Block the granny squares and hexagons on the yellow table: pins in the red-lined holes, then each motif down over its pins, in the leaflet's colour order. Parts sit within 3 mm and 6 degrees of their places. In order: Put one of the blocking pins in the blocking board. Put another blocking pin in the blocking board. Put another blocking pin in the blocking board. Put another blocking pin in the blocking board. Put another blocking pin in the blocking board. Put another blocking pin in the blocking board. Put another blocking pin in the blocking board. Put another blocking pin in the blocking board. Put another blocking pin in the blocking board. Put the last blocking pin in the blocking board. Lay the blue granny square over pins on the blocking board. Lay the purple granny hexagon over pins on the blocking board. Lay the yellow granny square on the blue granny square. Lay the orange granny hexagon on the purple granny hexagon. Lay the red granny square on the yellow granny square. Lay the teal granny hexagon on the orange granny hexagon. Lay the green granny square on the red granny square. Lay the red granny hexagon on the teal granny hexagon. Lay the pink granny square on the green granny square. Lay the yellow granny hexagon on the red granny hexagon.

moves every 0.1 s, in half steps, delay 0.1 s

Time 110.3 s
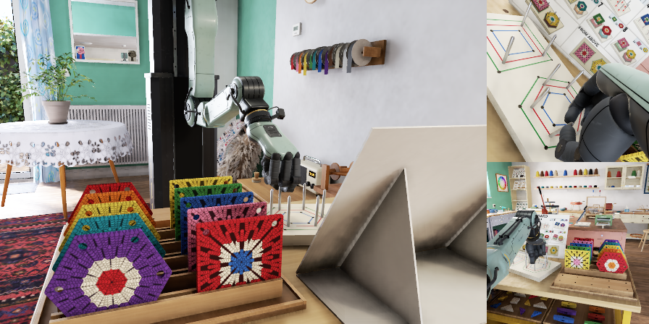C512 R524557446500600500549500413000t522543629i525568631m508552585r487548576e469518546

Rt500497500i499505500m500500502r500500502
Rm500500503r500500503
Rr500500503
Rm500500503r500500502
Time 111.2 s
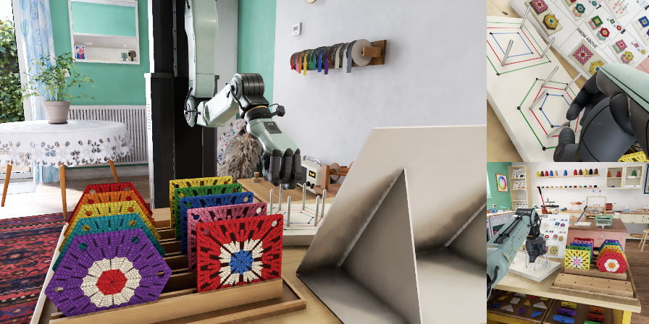C512 R524555446500600500549500413005t522539629i524574631m508552589r487548579e469518546

R500444500
R500466500
R500484500
hold
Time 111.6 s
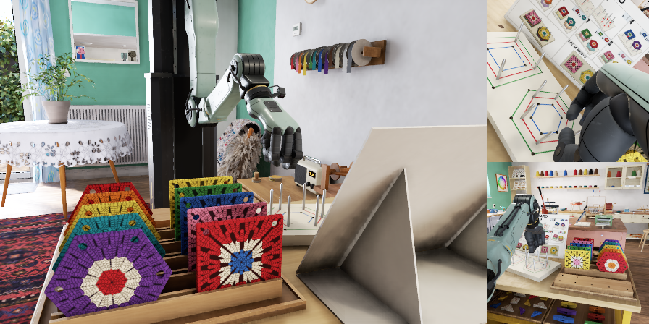C512 R524544446500600499549499413005t522539629i524574631m508552589r487548579e471518543

hold
hold
Rt500499501i500501502m500500501
Rt501491510i498512512m499502513
Rt500474519i499529519m498512537
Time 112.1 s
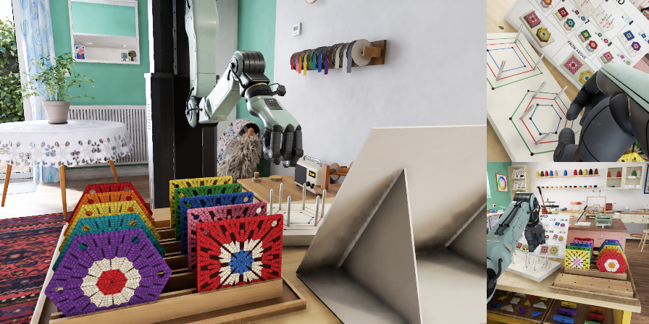C512 R524542446500600500549500413006t522538630i523575633m508552591r487548579e471518542

Rt500458517i503542514m498545554
Rt498461507i508535504m500568542
Rt498477500i507516500m502557519
Rt498490498i505506499m502530502
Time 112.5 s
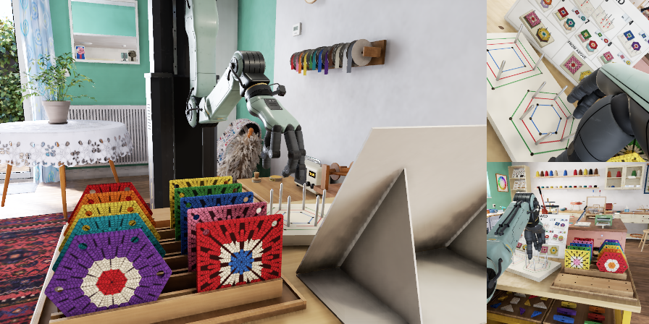C512 R524543446500600500549500413090t522498649i526618651m506595647r487548579e471518542

Rt499496499i502503499
Rm501503500
hold
hold
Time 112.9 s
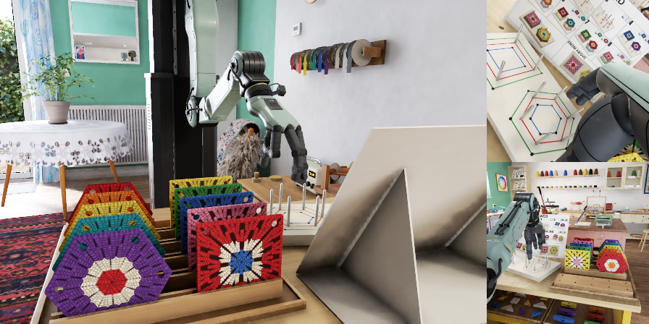C512 R524542446500600500549500413115t520487647i531625649m508625650r487548579e471518542

R500490500t500507501i500495501m500498500
R500474500t500510501i500491501m500494500
R499452498t500512501i500489501m500491500
R498440494t499511500i500490500m500490500
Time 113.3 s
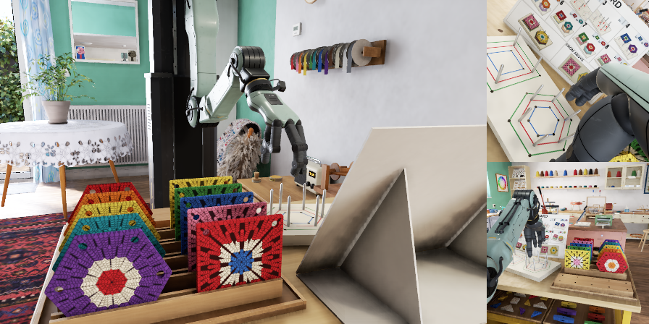C512 R524538446500600500549500413105t520496649i531617650m508621650r487548579e472518541

R493450488t499510500i500490500m500490500
R489470477502502499500t500510500i500490500m500489500
R483488468502504499500t500511500i500490500m500489500
R478498459501504502500t500511500i500490500m500489500
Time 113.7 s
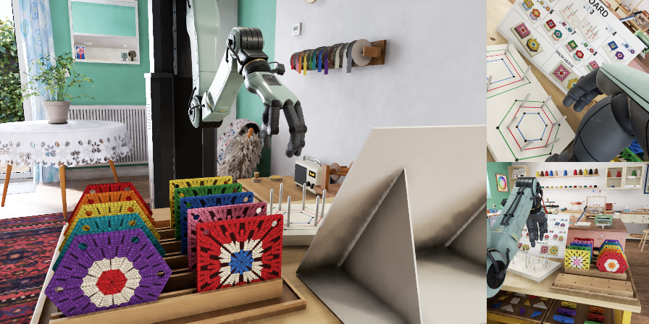C512 R522529442500600500548500412078t519509649i531604650m508607650r487548579e474518534

R474500456t500510500i500489500m500490500
R474500455500504500500t500509500i500489500m500490500
R474502455t500508500i500489500m500489500
R474502455498504501500t500509500i500490500m500489500
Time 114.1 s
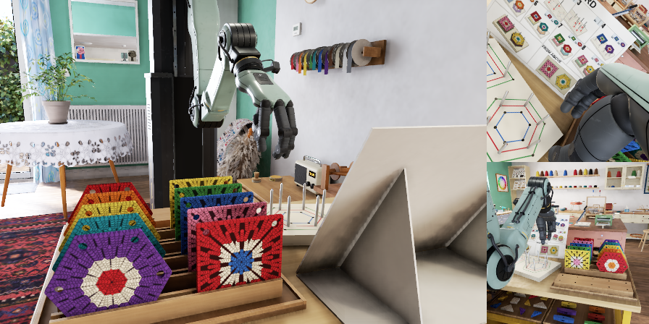C512 R516529433500600501546501411051t519522649i531590650m508594650r487548579e476517527

R473500453498506501500t500509500i500490500m500489500
R474502455t500510500i500494500m500490500
R475502454500504500500t500509500i500494500m500495500
R474502455500506500500t500504500i500495500m500495500
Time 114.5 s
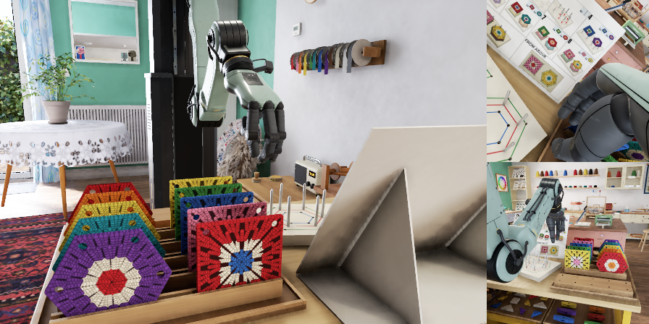C512 R510530422500600501543501410027t519533649i531579650m508580650r487548579e476516520

R474500455498506501500t500499500i500499500m500499500
R474500455498504501500t500502499i500498499m500497499r500500499
R474502455498504501500t500501500i500499500m500498500r500500501
R474502455498504501500t500502500i500498500m500499500r500500501
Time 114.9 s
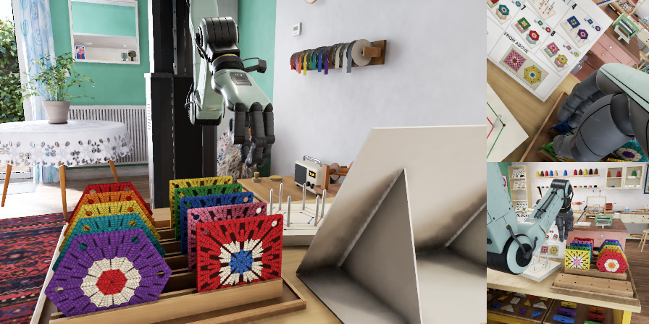C512 R504530412500600500540500408021t519536648i531575650m508577650r487548579e476514513

R474502455500504500500t500501500r500500499
R474500455500506500500i500500499m500499500r500500499
R474500455i500501500r500500501
R474502455498504501500i500501500r500500501
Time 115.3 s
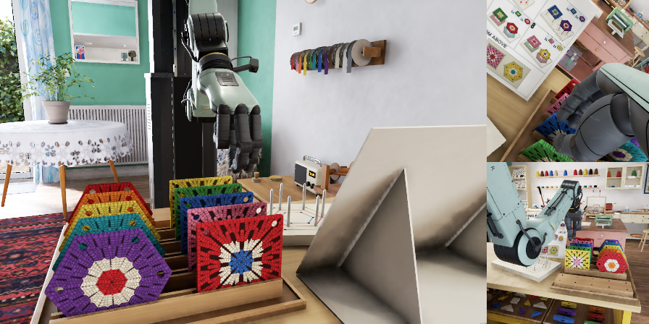C512 R498531401500600501536501407018t520537648i531574649m508576650r487548579e475511505

R475502454498506501500
R477506458
R481514467498504501500
R483518474
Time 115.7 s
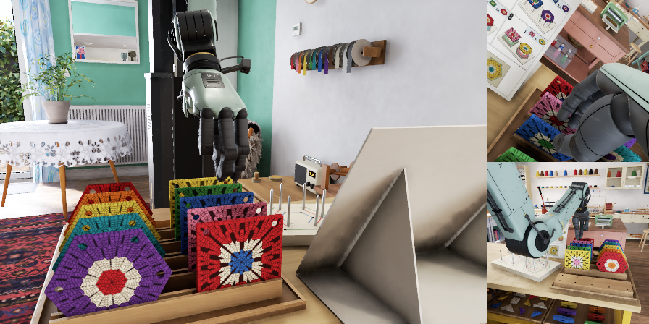C512 R493532391500600501534501406018t520538648i531575650m508575650r487548580e474508498

R490516487
R495508493
R499504498
hold
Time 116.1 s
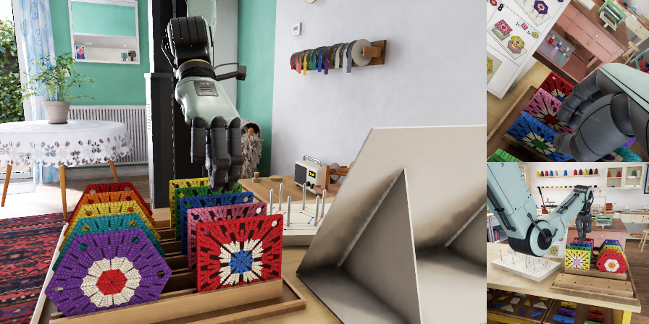C512 R491535389500600500533500405018t520538648i531575650m508575650r487548580e473507496

hold
hold
R500506500
R501514502499502498500
R500526504
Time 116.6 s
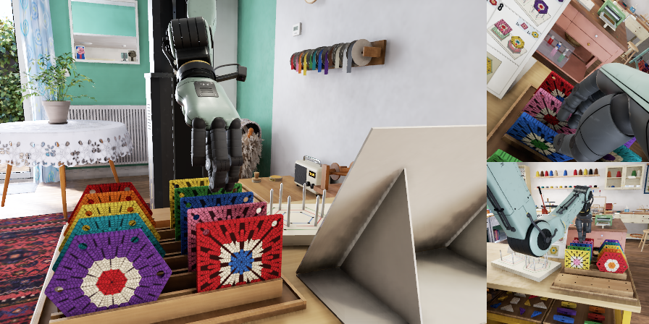C512 R491535388500600500533500405018t520538648i531575650m508575650r487548580e473507496

R500532504
R501526502
R500514500
R500506500
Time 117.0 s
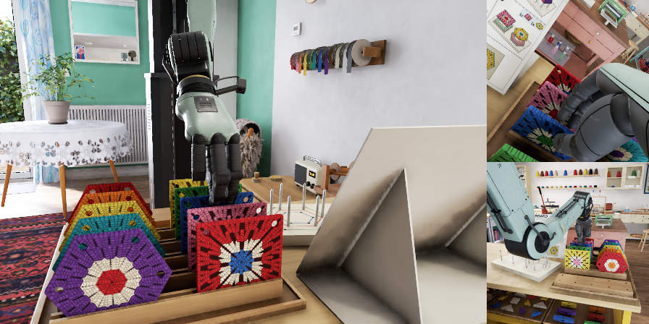C512 R491541389500600500532500405018t520538648i531575650m508575650r487548580e473508499

hold
hold
Rt500503500i500497500m500497500
Rt500504500i500496500m500495500
Rt500504500i500496500m500495500
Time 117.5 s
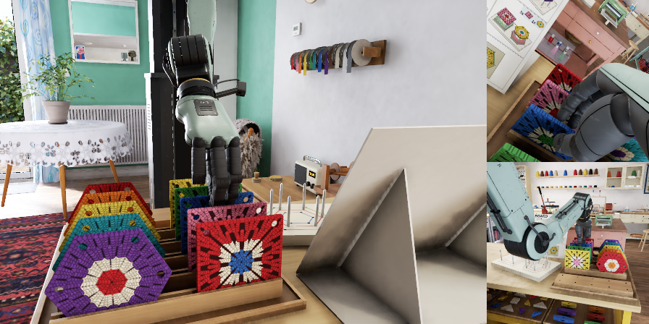C512 R491542389500600500532500405017t520538648i531574650m508575650r487548580e473508499

Rt500504500i500496500m500495500
Rt500504500i500496500m500495500
Rt500504500i500495500m500495500
Rt500504500i500495500m500495500
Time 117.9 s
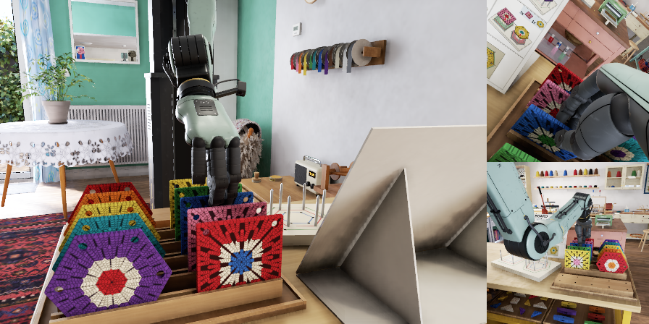C512 R491542389500600500532500405007t520543648i531570650m508569650r487548580e473508499

Rt500499500i500495500m500500499
Rt500503499i500499500m500498499
Rt500509497i499498499m500496498r500500498
Rt501514496i499497498m499494498r500500496
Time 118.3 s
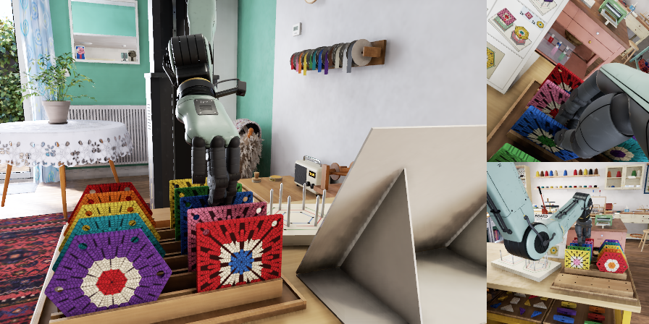C512 R491542389500600500532500405004t520543649i531565650m508566650r487548580e473508499

Rt501514496i499495498m499493497
Ri499494498r500500496
Rr500500497
Rr500500497
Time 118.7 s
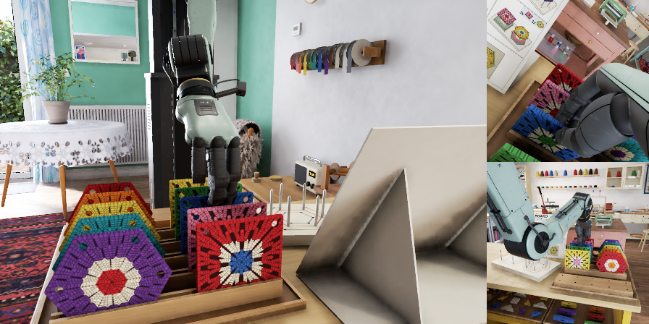C512 R491542389500600500532500405001t520545649i531566650m508566650r487548576e473508499

Rr500501497
hold
R500494500r500501497
R500486500
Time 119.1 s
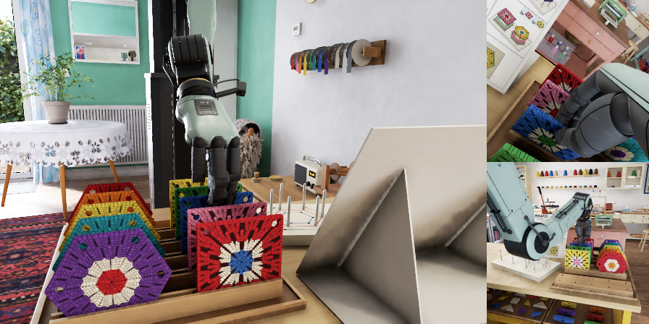C512 R491542389500600500532500405001t520545649i531565650m508565650r487549572e473508499

R500460500r500501497
R500428500
R501404502501498502500
R505394502501496504500r500501499
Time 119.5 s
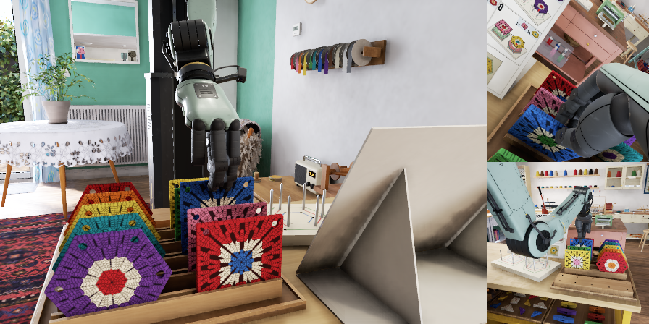C512 R491533389500600499532499405001t520545649i531565650m508565650r487550568e473507497

R519394510499490509500
R537402524499478520500
R562428542498462533500
R585462559497448546500
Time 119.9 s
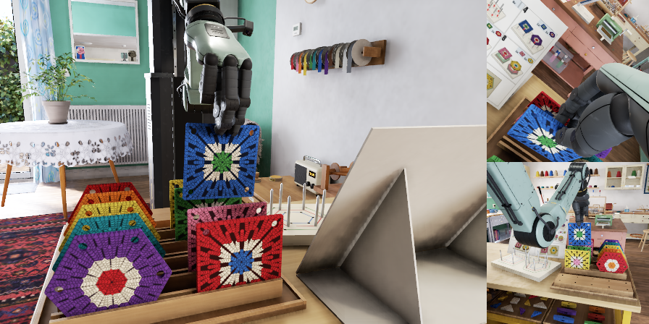C512 R494513391495600498537500407001t520545649i531565650m508565650r487551567e476503489

R601494570496438555500
R604516573495434558500
R601526576493432559500
R596528576492432557500
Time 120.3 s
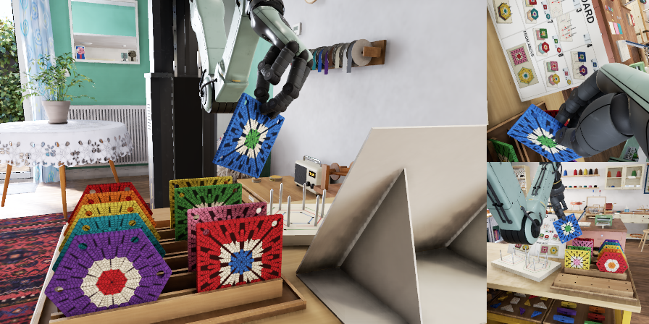C512 R511506404462591485569517429001t520545649i531565650m508565650r487551567e490503493

R593528573491434555500
R591530574491434555500
R589532575490432558500
R587532573488432558500
